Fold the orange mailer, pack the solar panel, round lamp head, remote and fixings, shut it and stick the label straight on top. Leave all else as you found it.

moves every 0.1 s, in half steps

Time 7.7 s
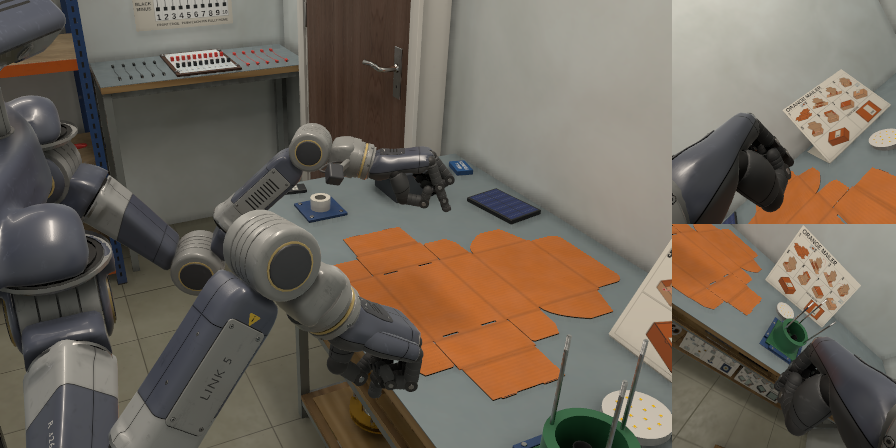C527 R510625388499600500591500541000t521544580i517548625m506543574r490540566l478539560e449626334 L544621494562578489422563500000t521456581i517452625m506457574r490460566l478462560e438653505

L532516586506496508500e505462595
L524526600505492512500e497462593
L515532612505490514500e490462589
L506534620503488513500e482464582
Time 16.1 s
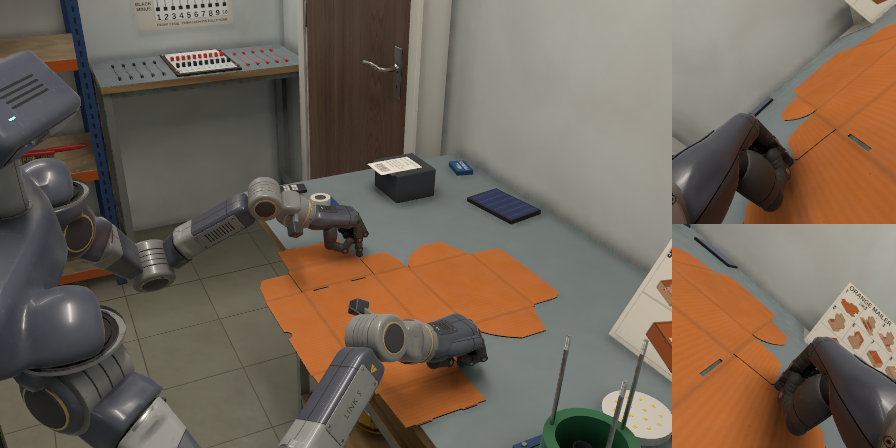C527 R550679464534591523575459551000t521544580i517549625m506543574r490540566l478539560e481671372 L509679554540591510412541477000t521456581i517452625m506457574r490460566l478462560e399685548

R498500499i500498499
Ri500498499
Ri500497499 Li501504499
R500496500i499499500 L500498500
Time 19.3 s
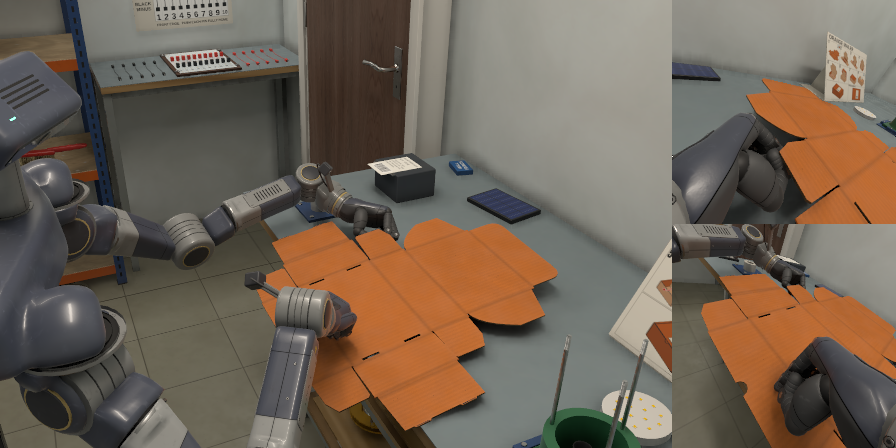C527 R491678481482594530549482585000t521544580i517546624m506543574r490540566l478539560e480674376 L524674550525553419403513478000t521456581i518453624m506457574r490460566l478462560e420670549

R553452548504462464500i500501500
R561462558501456457500e544444550
R558480568493452459500
R552498574484448460500 Lt499500499
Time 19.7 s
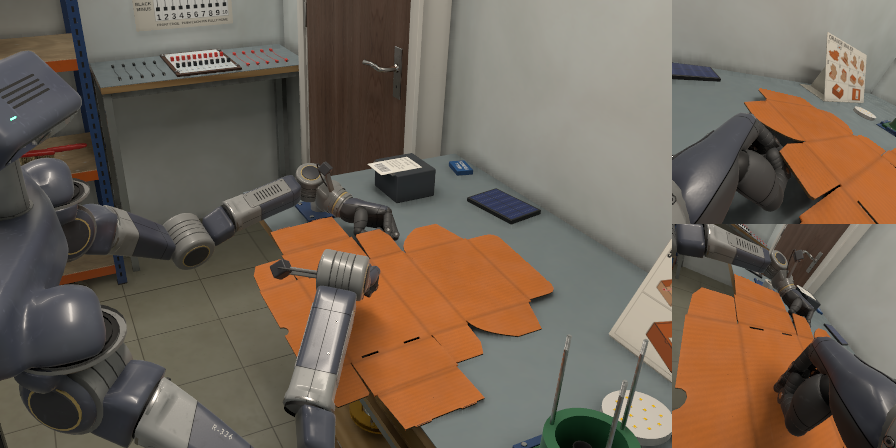C527 R504670494501597525512475596000t521544580i518545624m506543574r490540566l478539560e490661387 L524674550526553419403514478000t521456581i518453624m506457574r490460566l478462560e420670549

R545508579477448463500
R540512573477452465500i500502501
R523524544485470477500
R509536513
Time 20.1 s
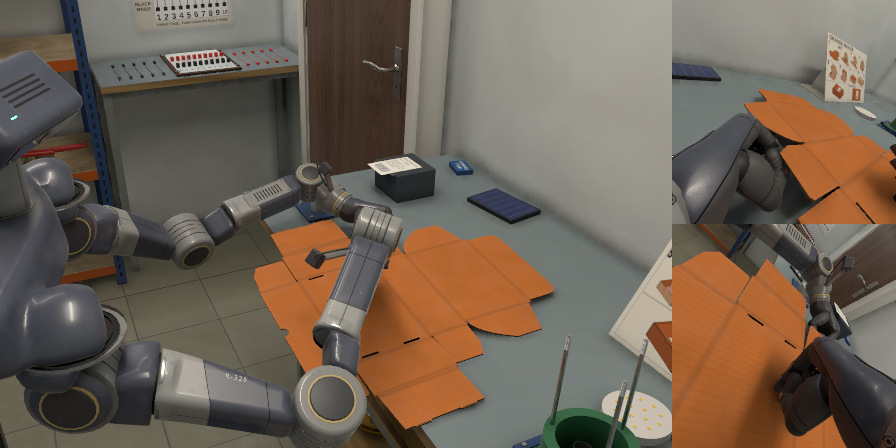C527 R513673508517598513475491596000t521544580i518546624m506543574r490540566l478539560e495651407 L524674550526552419403513478000t520456580i518452624m506457574r490460566l478462560e420670549

R505542497i499502501 Lt501500500
R503542497e495520495
R502530499i499502501
Ri499503501 Li499500500
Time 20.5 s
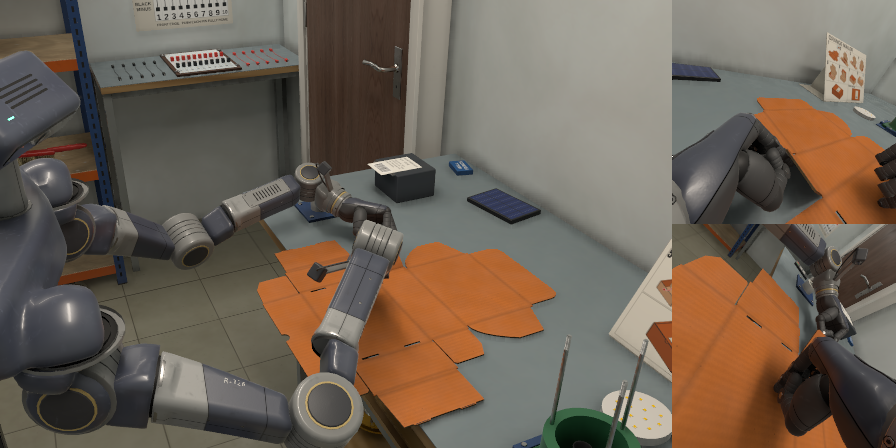C527 R514678509518597515475490596000t521544580i518545624m506543574r490540566l478539560e494654406 L524674550526552419403514478000t521456580i518452625m506457574r490460566l478462560e420670549

Ri499504501
Ri499505502
hold
Ri499506502
Ri499507502 L502500499
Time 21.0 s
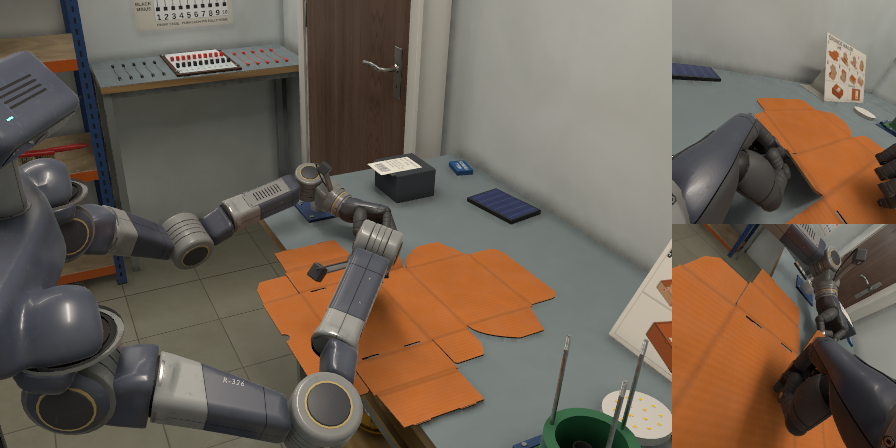C527 R514678509518597515474490596000t521544580i518545623m506543574r490540566l478539560e494654406 L524674550526552419403514478000t521456580i517452625m506457574r490460566l478462560e420670549

L503500497
L503500497
Ri498509503
Ri498510503
hold
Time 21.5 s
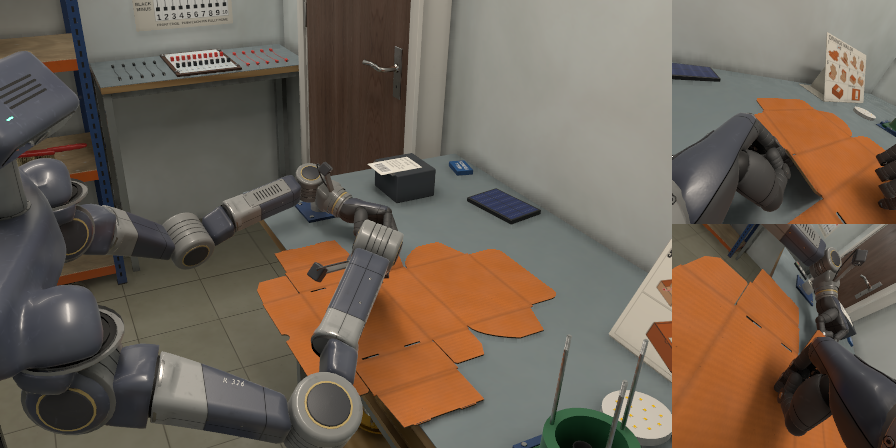C527 R514678509518597515475490596000t521544580i518546623m506543574r490540566l478539560e494654406 L524674550526552419403514478000t521456580i517453624m506457574r490460566l478462560e421670548

L498488491508500500500
Ri498511503 L496468478521498500500
Ri499506502 L500460463531496500500e485502510
Ri498511503 L514468450536498497500e496494507
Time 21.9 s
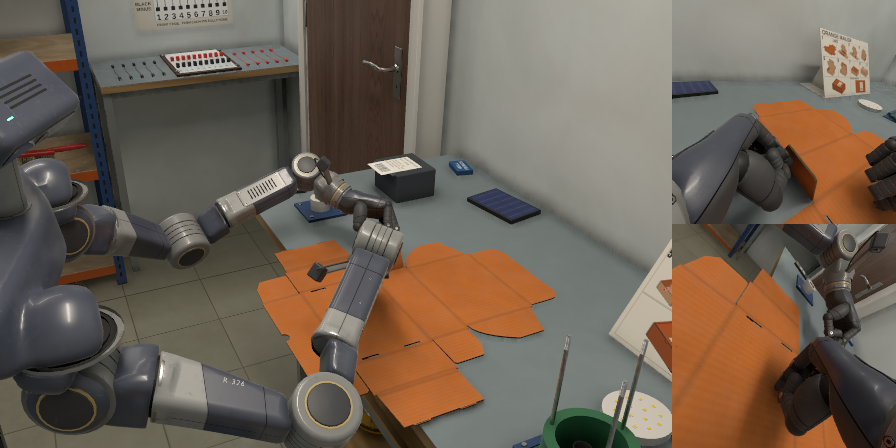C527 R514678509518597515475490596000t521544580i518547623m506543574r490540566l478539560e494654406 L524668544527566430404518479000t521456580i517452625m506457574r490460566l478462560e418670550

Ri498510503 L522484442536498497500
Ri499503502 L525498440534498497500
Ri499501501 L524512444532496496500
Ri500500501 L520524451530496496500
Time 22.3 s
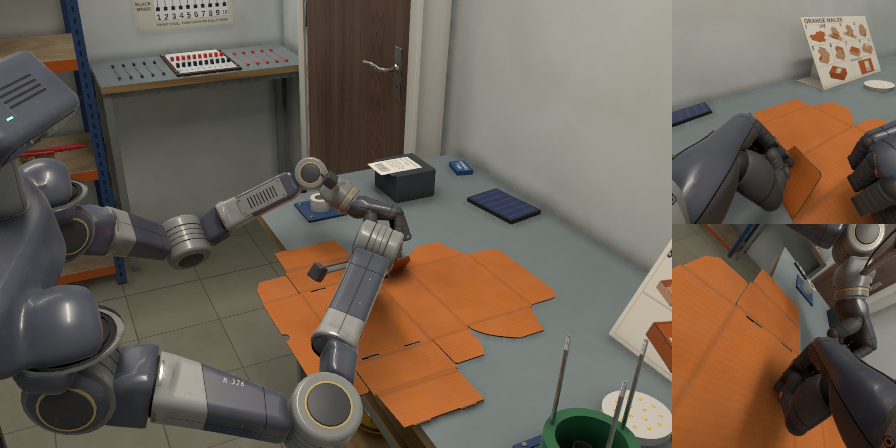C527 R514678509518597515474490596000t521544580i518546623m506543574r490540566l478539560e494654406 L529669533531581450405526483000t521456580i517452624m506457574r490460566l478462560e420670549

Ri499503501 L514532462528496495500
Ri499502501 L512536470524496496500
Ri500501500 L508528479518498497500i500499500
L503514490
